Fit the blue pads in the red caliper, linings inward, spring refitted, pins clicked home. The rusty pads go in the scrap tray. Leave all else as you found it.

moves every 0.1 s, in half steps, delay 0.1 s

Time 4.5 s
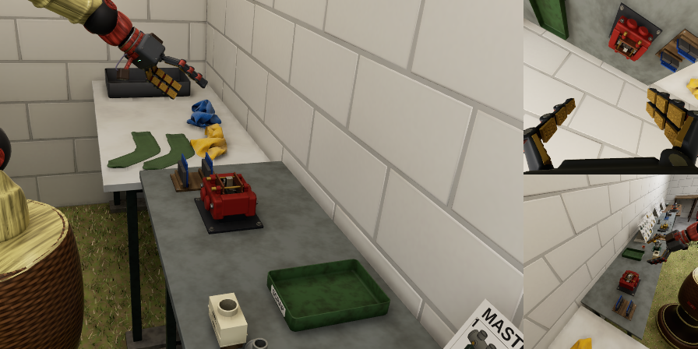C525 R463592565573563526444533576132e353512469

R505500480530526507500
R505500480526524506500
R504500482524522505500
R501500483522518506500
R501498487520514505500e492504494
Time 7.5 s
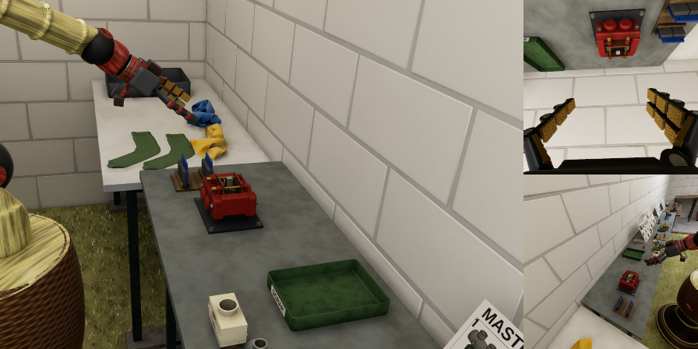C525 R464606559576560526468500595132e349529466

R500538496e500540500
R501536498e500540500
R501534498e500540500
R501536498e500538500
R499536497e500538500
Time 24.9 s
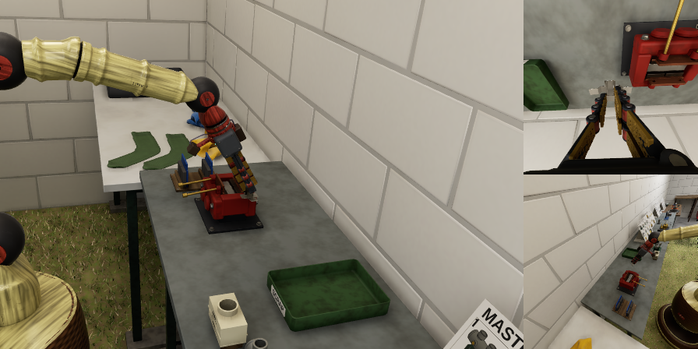C525 R505649540544588516467499594014e381563490

R507604481
R501604489
R498588495
R495572496
R496550498
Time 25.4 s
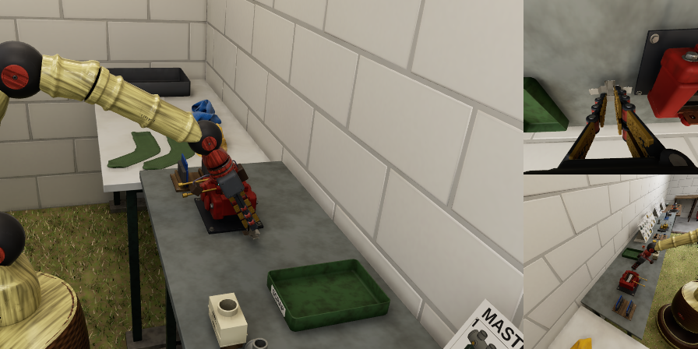C525 R507673537545588516467500594014e387567493

R496534498500500500515
R498514499
hold
hold
hold
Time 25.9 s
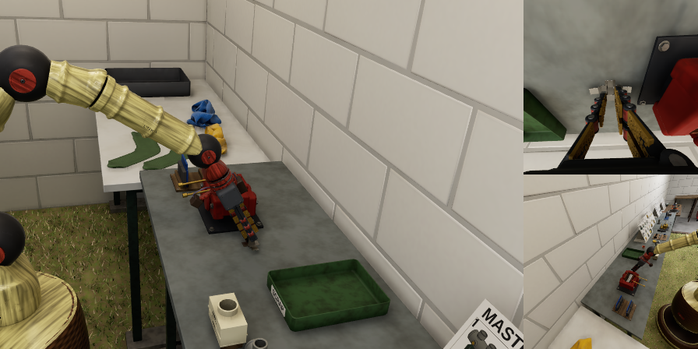C525 R507678537544588516467500594023e389568493

hold
hold
hold
R496468500
R495436502500504500487e478496494
R491406509499522506500
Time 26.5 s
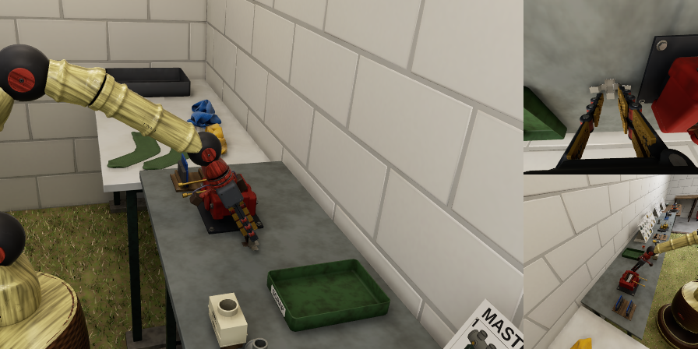C525 R506672538545588515468500595030e387567492

R483400518500542515500
R483392527499556517500
R480400528498560519500
R477416531500562520500
R474436532504560520500
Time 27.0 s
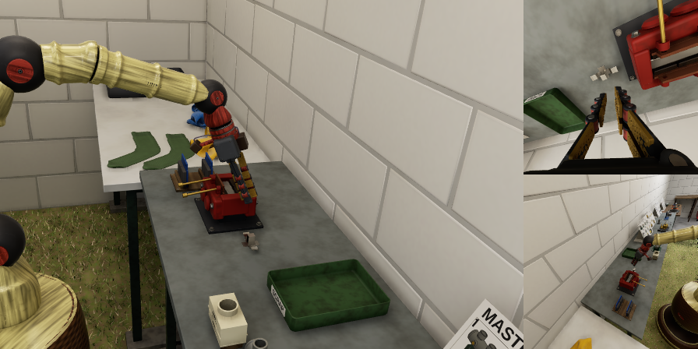C525 R502648544534594497513499599017e388564496

R476462533505554518500
R478480529504546515500
R479492526505538513500
R479496526507536510500
R476494533508544511500
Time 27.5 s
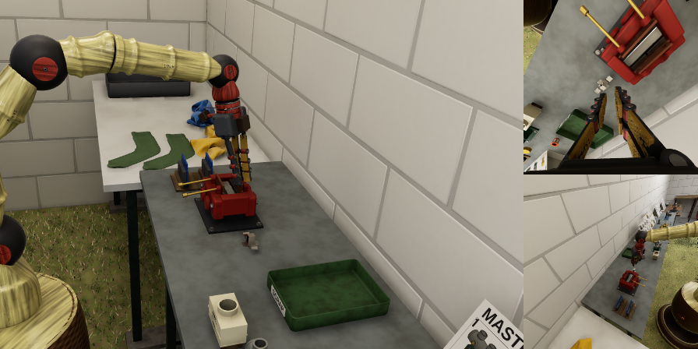C525 R497643551520597490550498586017e395565502

R466496544511554514500
R463496556513560515500
R459498560514560513500
R457504564515558511500
R456514561515554511500
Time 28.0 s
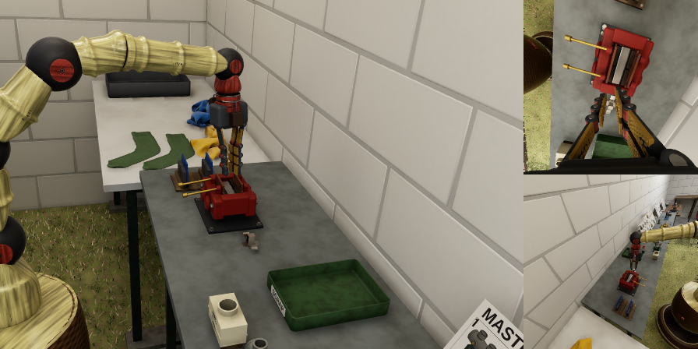C525 R488644565505600494586498551017e399566508

R466524550512538508500
R477530536509522504500
R485522517505510503500
hold
hold
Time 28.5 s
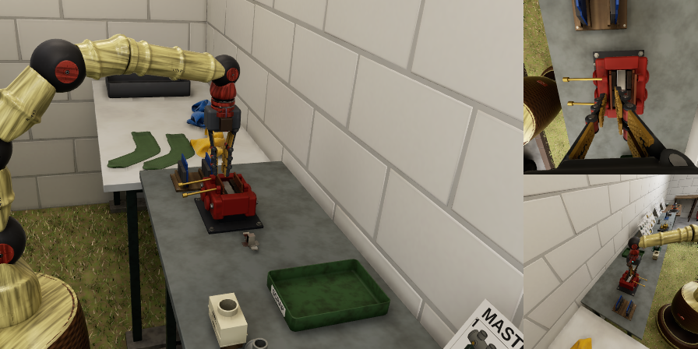C525 R483650574500600500595500533017e400568510

hold
R498514499
R500534500501500498483
R499544497
R499536497
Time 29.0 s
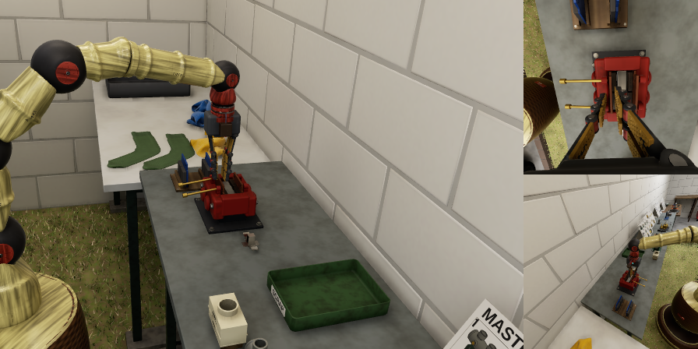C525 R483656574501600500595499533017e400569511

R497520496
hold
hold
hold
R498474499
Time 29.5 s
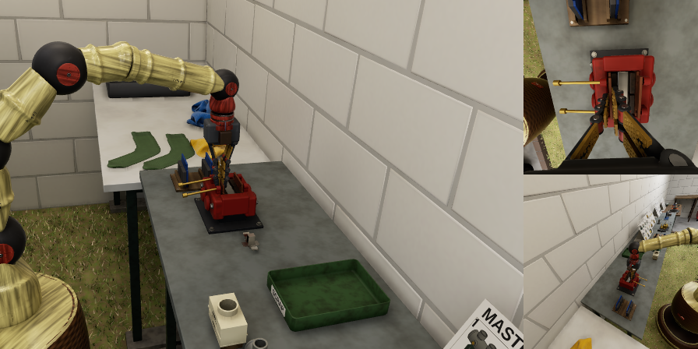C525 R483659573501600500594499533005e400569511

R498452499
R498422499
R497406496
R505404485500500496500
R516420466502500492500
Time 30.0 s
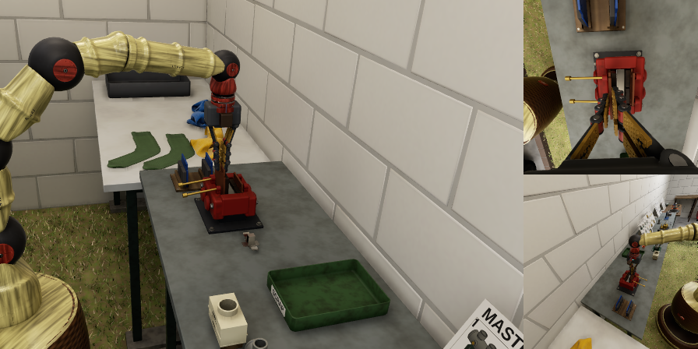C525 R483644573501600501594499533004e399567510

R536454433505500485500
R553486406508500477500
R561506389509500476500
R561508387507500475500
R560508391506500472500
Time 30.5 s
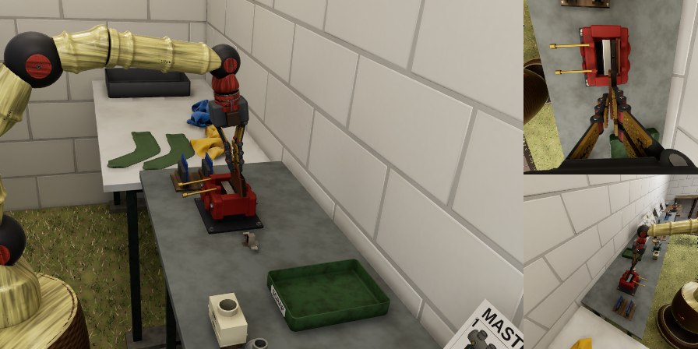C525 R495638553516598507593482532004e392563499

R560508391506502472500
R560508391508502473500
R562506390507500475500
R561508389507500475500
R561506389508500473500
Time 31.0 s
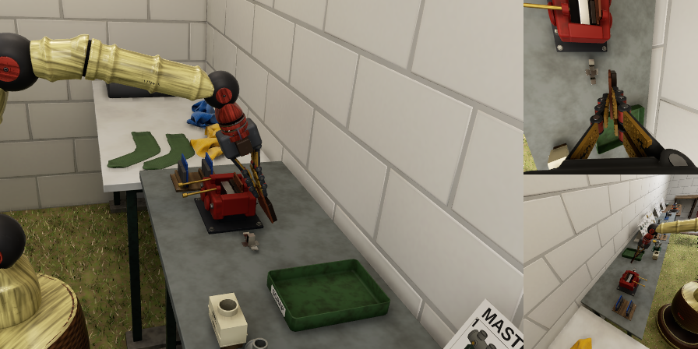C525 R513641523539591515586458530004e384562489

R561508389506502472500
R561506389506502472500
R557506396507502475500
R550506407507500475500
R537502431507502477500
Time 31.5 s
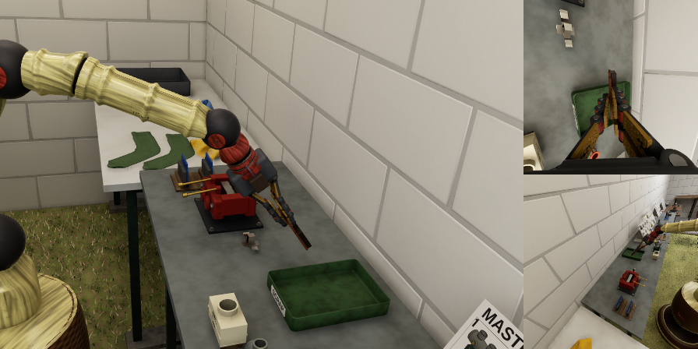C525 R528645497558579521574438526004e386565484

R521502455506502478500
R514504469505502480500
R514514471504500482500
R519538465505500485500
R519564458503500488500
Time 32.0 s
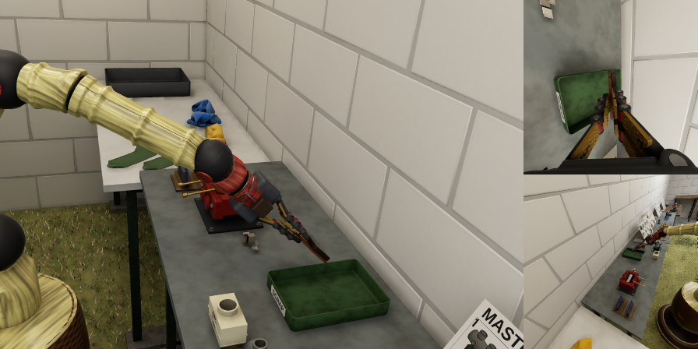C525 R533649487569568524564426522004e386570481

R520580457503500493500
R518578462503502495500
R512564470
R506546483500500496500
R501532494
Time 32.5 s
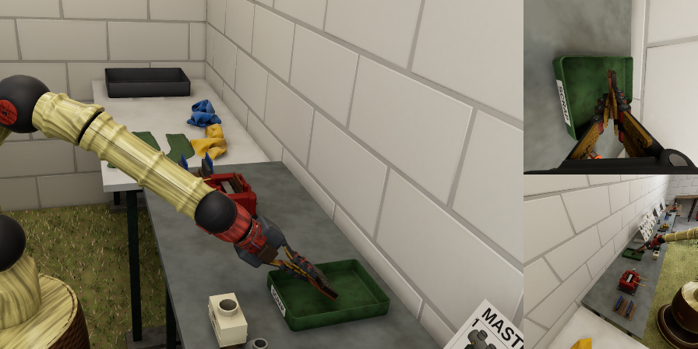C525 R538667479572565525561424521004e393579479

R497530496501500498514
R496518498
hold
R498494499
hold
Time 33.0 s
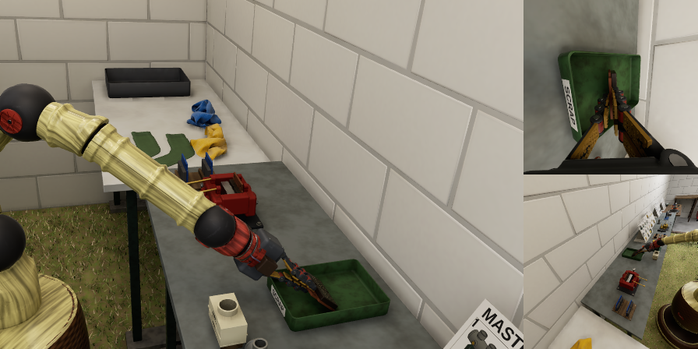C525 R538673479572564525561424521005e395582478

hold
hold
hold
hold
hold
R479480492
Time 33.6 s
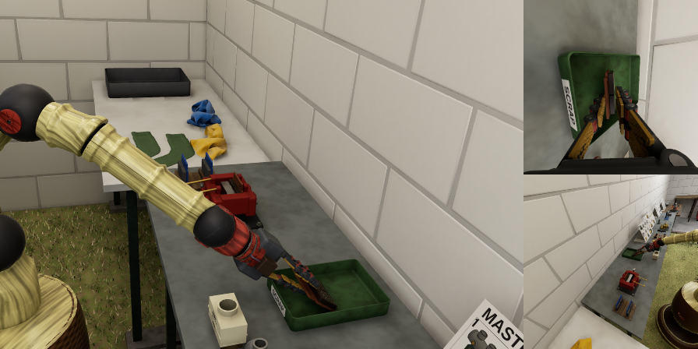C525 R538673479572564526561423521020e395583478

R463460489500500500497
R459432498497500505500
R468416516495500511500
R478404534493500519500
R479404550493500523500
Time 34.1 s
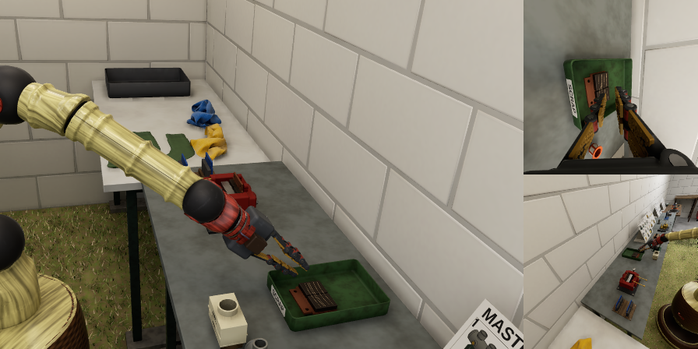C525 R530657481569569524565427523017e387571480

R472420573492500527500
R463444593492500527500
R457470606490500526500
R456486612490500526500
R456496614492500527500
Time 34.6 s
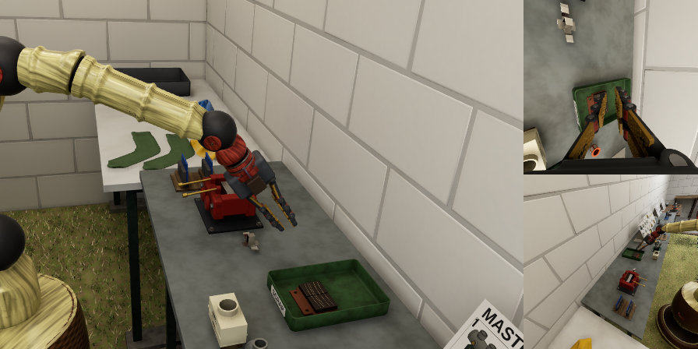C525 R522644504552584517579445527017e384562485

R457498615492498527500
R456496614493498525500
R456496614493498525500
R456496614494500526500
R457496615494500526500
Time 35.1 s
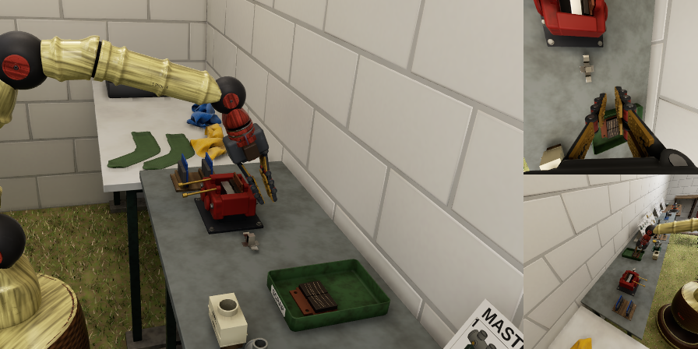C525 R512644533533594510589466531017e391561493

R457496617493500525500
R455494616493498525500
R455496616492498527500
R456498612492500527500
R460506605493500523500
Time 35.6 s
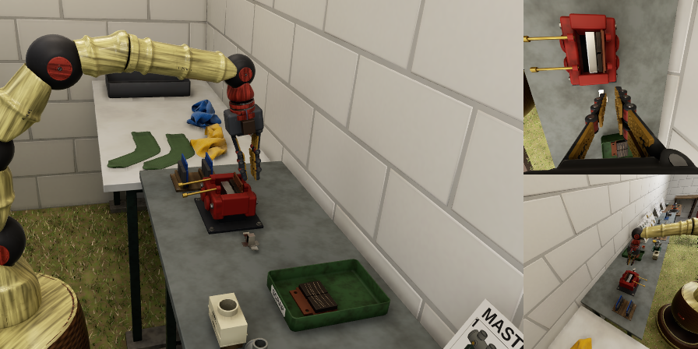C525 R503643560514599503594486532017e401564504

R464514591497500521500
R471526566499500513500
R481530540499500506500
R490522517
hold
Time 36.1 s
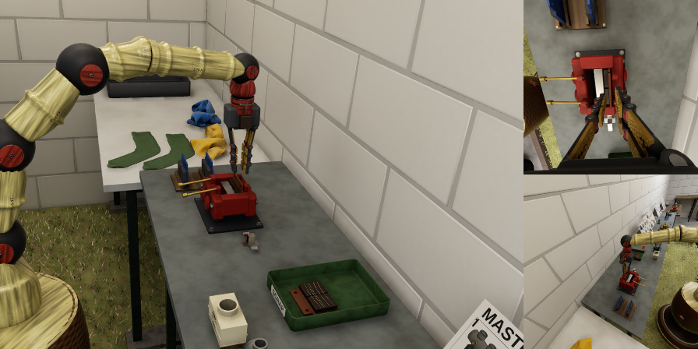C525 R496649578502600499595499532017e410570517

R497498501502500501500
R496498498
R498502499
R498516499
R498532499501500503483
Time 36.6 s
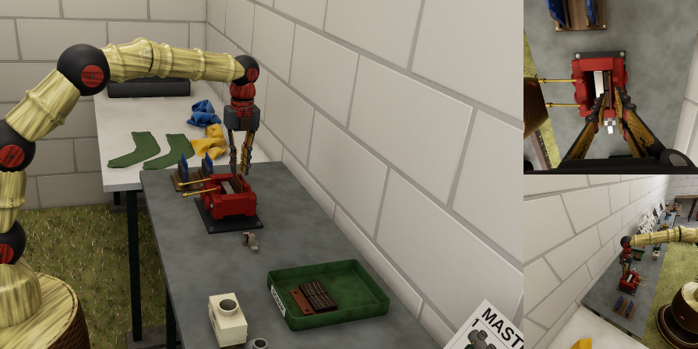C525 R496650578501600500595499532017e410571517

R496540498
R498536499
R496520500
hold
R496496498
